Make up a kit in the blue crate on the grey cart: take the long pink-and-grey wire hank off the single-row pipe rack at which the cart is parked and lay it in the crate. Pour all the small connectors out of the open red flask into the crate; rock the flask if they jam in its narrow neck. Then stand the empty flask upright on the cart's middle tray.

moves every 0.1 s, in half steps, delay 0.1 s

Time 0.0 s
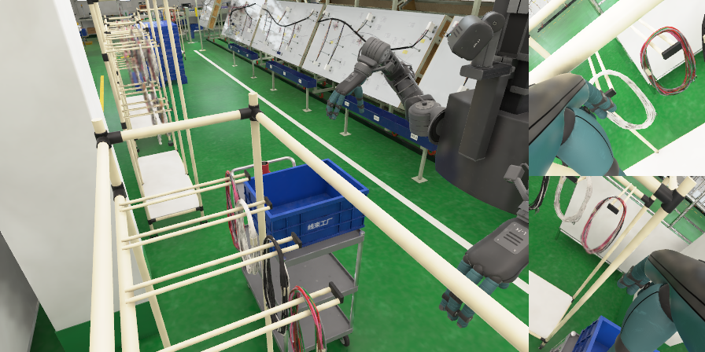C530 R564609535501600500407501464096t515488623i521606624m504606625r487607622e634600610 L573615340500600501593499537096t515512623i521394624m504394625r487393622e673612334

hold
L518502501
L549506503
L577508505
L594510507
L588508506
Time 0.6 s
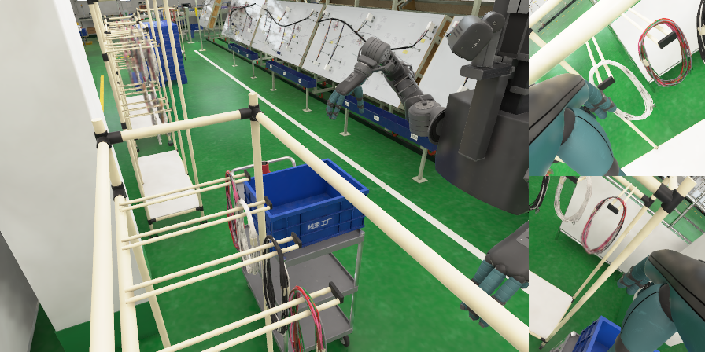C530 R564609535501600500407501464096t515488623i521606624m504606625r487607622e634600610 L587616341500600501593500537096t515512623i521394624m504394625r487393622e687612334

L571506504
L543504504
L518502501
hold
hold
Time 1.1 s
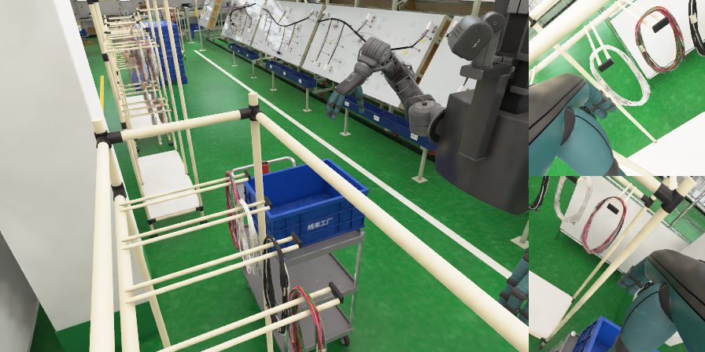C530 R564609535501600500407501464096t515488623i521606624m504606625r487607622e634600610 L597617342500600501593499537096t515512623i521394624m504394625r487393622e698612336

hold
B500498500
B500494500
B500488500
L500500502 B500481500
B500474500
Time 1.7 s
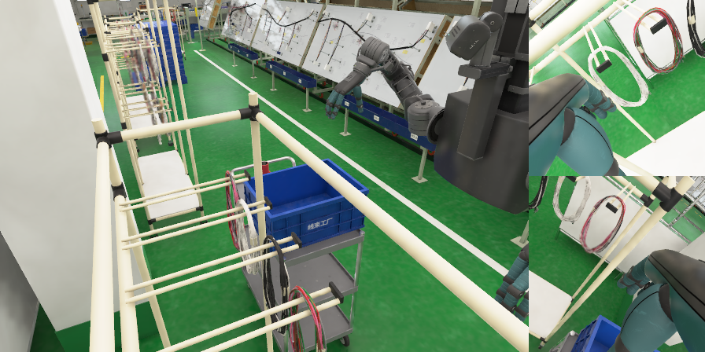C530 R563609538501600500407501464096t515488623i521606624m504606625r487607622e633600614 L596617345500600501593499537096t515512623i521394624m504394625r487393622e697612340

B500467500
B500461501
B500456501
B500451500
B500446500
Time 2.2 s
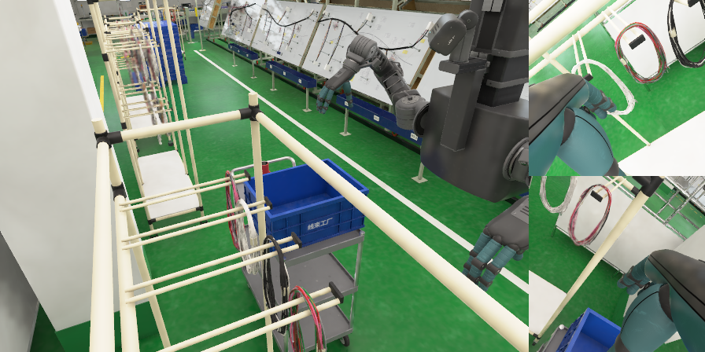C530 R556609555501600500407501464096t515488623i521606624m504606625r487607622e625600633 L589617362500600501593499537096t515512623i521394624m504394625r487393622e689612359

B500441500
B500437501
L500500500 B500433501
B500430501
B500427500
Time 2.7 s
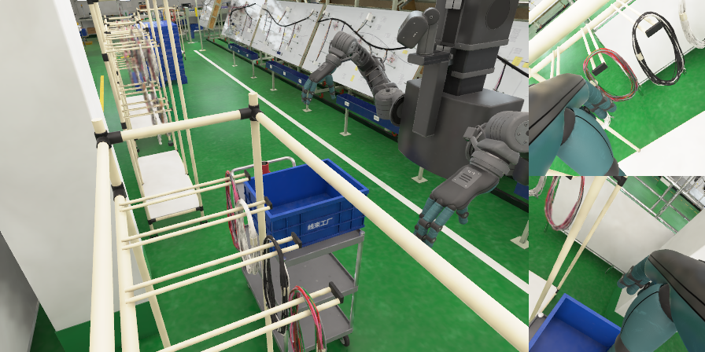C530 R544609584501600500407501463096t515488623i521606624m504606625r487607622e613600663 L578617392500600501593499537096t515512623i521394624m504394625r487393622e678612390

B500425500
B500423501
B500423501
B500422501
B500422500
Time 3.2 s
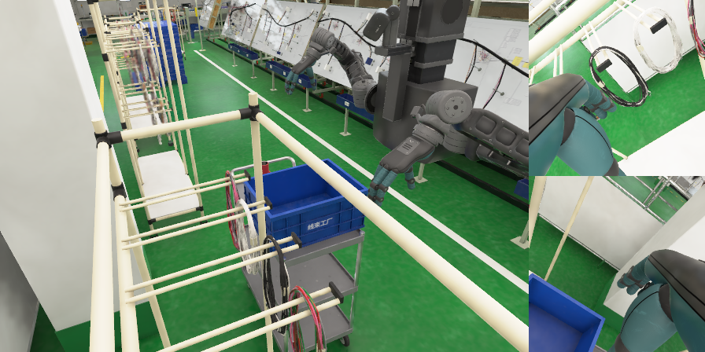C530 R530609620501600500407501463096t515488623i521606624m504606625r487607622e598600700 L563617428500600501593499537096t515512623i521394624m504394625r487393622e663612426

B499422500
B499424500
B500426501
B500428501
B500431501
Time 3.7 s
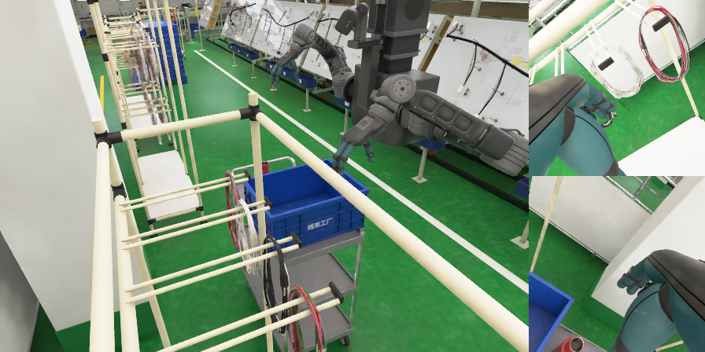C530 R515609657501600500407501463096t515488623i521606624m504606625r487607622e584600736 L549617464500600501593499537096t515512623i521394624m504394625r487393622e649612462

B500434500
B499438500
B499442501
B500447501
B500452500
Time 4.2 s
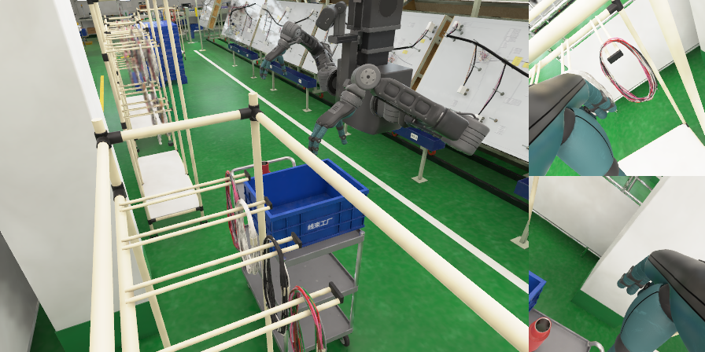C530 R503609687501600500407501463096t515488623i521606624m504606625r487607622e572600765 L538617494501600501593499537096t515512623i521394624m504394625r487393622e638612491

B500458500
B500464500
B500470501
B499475500
B500482500
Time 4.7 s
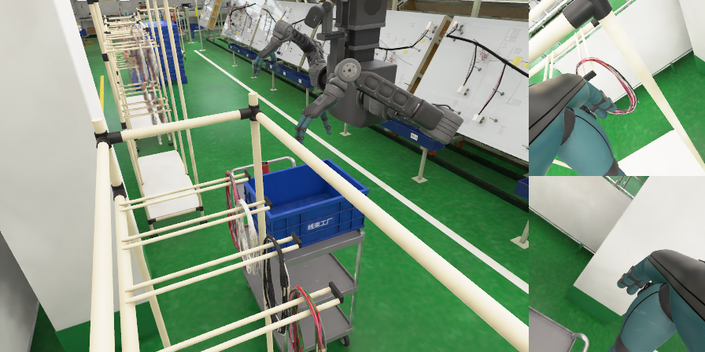C530 R496609704501600500407501463096t515488623i521606624m504606625r487607622e565600781 L531617512500600501593499538096t515512623i521394624m504394625r487393622e632612508

B500489500
hold
hold
hold
hold
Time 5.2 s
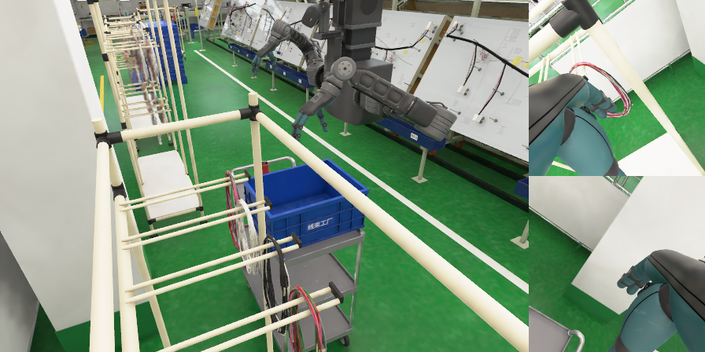C530 R495609708501600500407501463096t515488623i521606624m504606625r487607622e564600784 L529617515500600501593499538096t515512623i521394624m504394625r487393622e631612511

hold
hold
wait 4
Le498506498
hold
R499502496 L500502498t500495501i500505501m500506500r500506500
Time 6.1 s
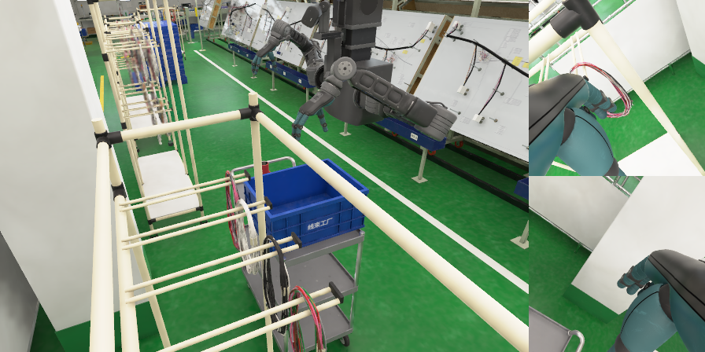C530 R495609708501600500407501463096t515488623i521606624m504606625r487607622e564601784 L529617515500600501593499537096t515512623i521394624m504394625r487393622e630613511

R491518481501494496500 L503510481503494508500t500489501i500512501m500512500r500512500e530492510
R483540464503490494500 L507524461508488515500t500488501i500514501m500512500r500512500
R479556448505486491500 L510536444511484523500t500487500i500512500m500512500r500512500
R476562443505484491500 L511542436514482526500t500488500i500511500m500512500r500512500e596444549
R473562439505482489500 L513544432516480530500t500488500i500511500m500512500r500512500e586432553
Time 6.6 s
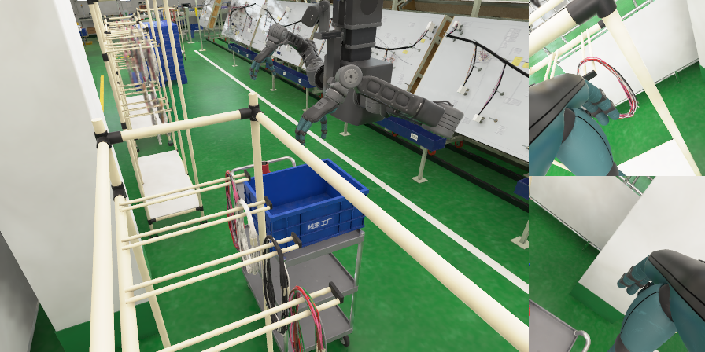C530 R491617700506600503410506456096t515488623i521606624m504606625r487607622e551600783 L530622507489599506589507545072t515497624i521411626m504409625r488409622e643610515

R473562439505484489500 L514546425517478532500t500487500i500511500m500512500r500512500e578432554
R473562439505484489500 L515546421515476534500t500499500i500500499m500501500r500506500e559456544
R473562439507484491500 L514544429515478532500t500491499i500504499m500502499r500505500
R471562439507484491500 L513544434514480530500t500498500i500505500m500505500r500504500
R473562439505484491500 L515544433514478530500t500496500i500505500m500505500
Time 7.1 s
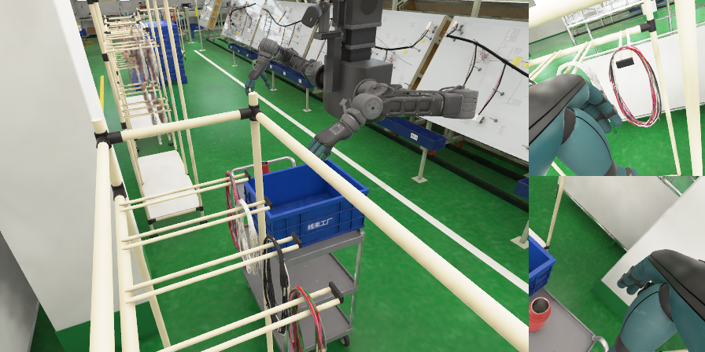C530 R485633685514599509419517444096t515488623i521606624m504606625r487607622e520617774 L532633490462591515576521562049t515484624i521421625m504419625r488422622e656601525

R475562439505482489500 L513544436516478530500t500498500i500503500m500504500
R475562439507482489500 L511544438516480530500t500491499i500504500
R473562439507482491500 L509542438514480528500t501480496i500510499m500504499
R473562439507484491500 L506544441514478528500t500496500i500502500m500502500
R474562441507484491500 L501542447514478528500t500507501i500497500m500500501
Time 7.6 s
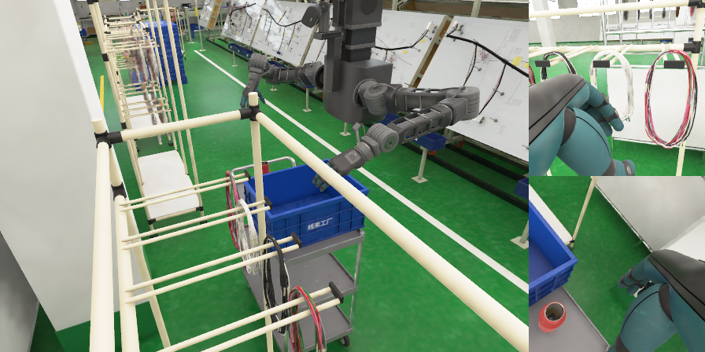C530 R478650670522596517431528433096t515488623i521606624m504606625r487607622e503634757 L534643474438576517556528578027t516470622i521431625m504426625r488425622e658603525

R476558443505484491500 L495540452514480528500i500494501m500499501
R481546454503488494500 L492534461512480527500e475488483
R485534468503492495500 L488530471512482525500e463470481
R489522479502494498500 L484528476511482523500e459470480
R494512489 L477528477512480525500
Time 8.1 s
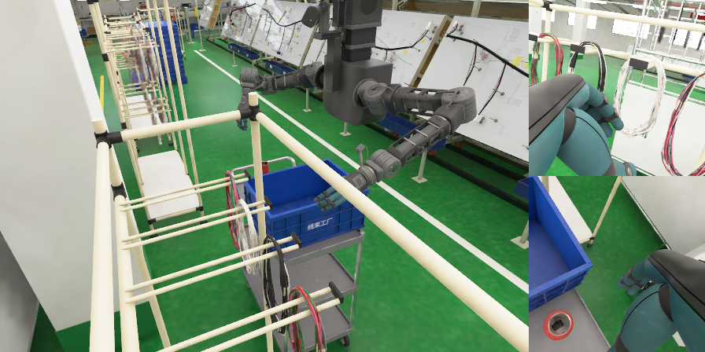C530 R473662659527593524440535428096t515488623i521606624m504606625r487607622e496642745 L531652464419557513535529589041t515481624i521425626m504425626r488425622e651601521

L471530480512478527500
L464530487514476528500
L459526494514476528500
L454524500514476526500
L449522507512476527500
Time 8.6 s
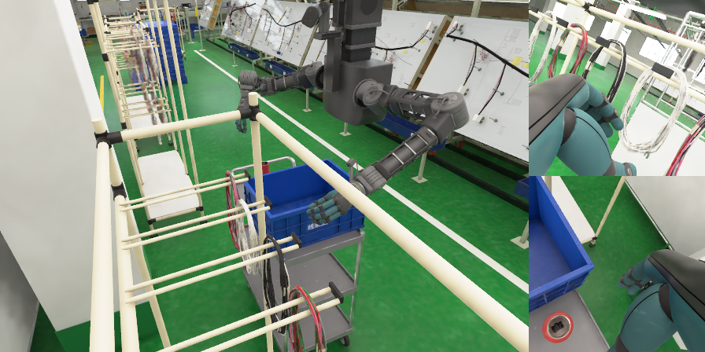C530 R473663658526593524441535427096t515488623i521606624m504606625r487607622e496642745 L522658460406535501510523597041t515481624i521425626m504425626r488425622e641609515

L445520512512476527500
L441520514514476526500
L440518517514476526500
L440516517512476527500
L443516514512478527500
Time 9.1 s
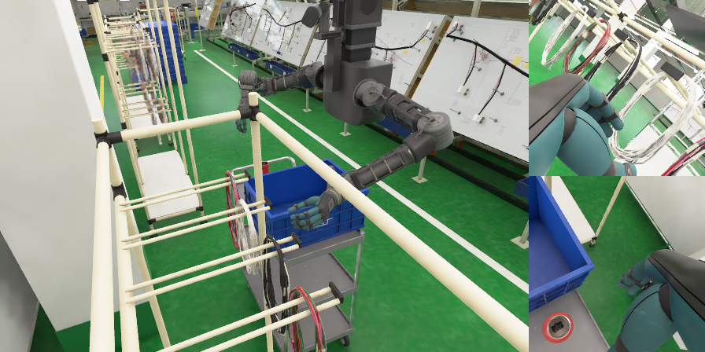C530 R473663658526593524441535427096t515488623i521606624m504606625r487607622e496642745 L507662462402514483485511598041t515481624i521425626m504425626r488425622e628625510

L449514511509480523500
L459512510508484517500e447542499
L473508508506490511500
hold
L498502500500498502500
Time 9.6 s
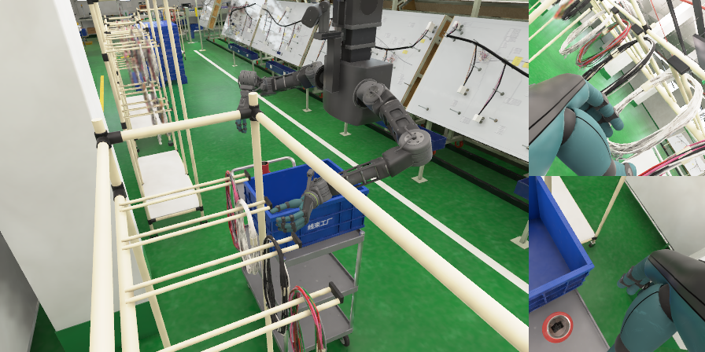C530 R473663658526593524441535427096t515488623i521606624m504606625r487607622e496642745 L497665464404500470470500596041t515481624i521425626m504425626r488425622e617635510

hold
hold
L477498495
L454496490
L438494489
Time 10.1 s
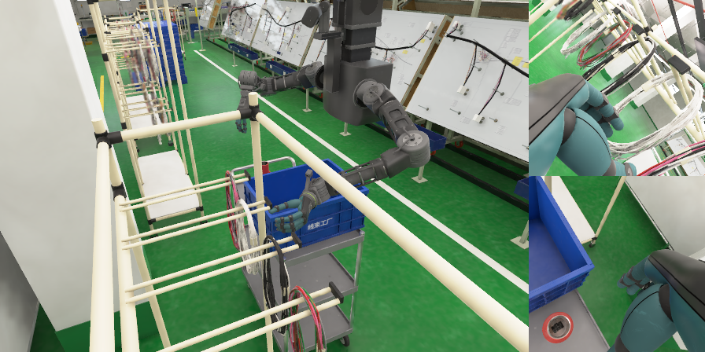C530 R473663658526593524441535427096t515488623i521606624m504606625r487607622e496642745 L494665464405500470470500595041t515481624i521425626m504425626r488425622e614637510

L440496486
L443496484
L447498483
L451500483
L451500485
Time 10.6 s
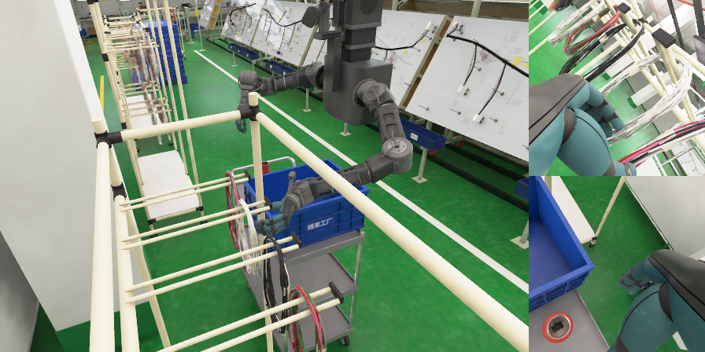C530 R473663658526593524441535427096t515488623i521606624m504606625r487607622e496642745 L479664460405500470470500595041t515481624i521425626m504425626r488425622e601643513

L455500484
L462500487
L479500491
hold
hold
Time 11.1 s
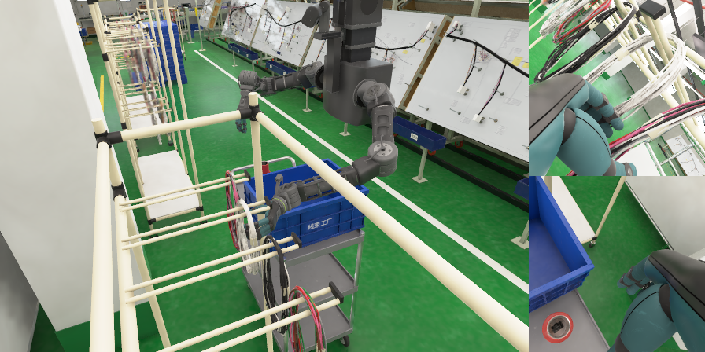C530 R473663658526593524441535427096t515488623i521606624m504606625r487607622e496642745 L470664457405500470470500595041t515481624i521425626m504425626r488425622e593645515

L500500500
Lt500495500i500506500m500505500r500505500
L498500500
L498500500t500495500i500506500m500506500r500505500
L496500501t500496500i500506500m500506500r500505500
L496500501t500496500i500506500m500506500r500505500
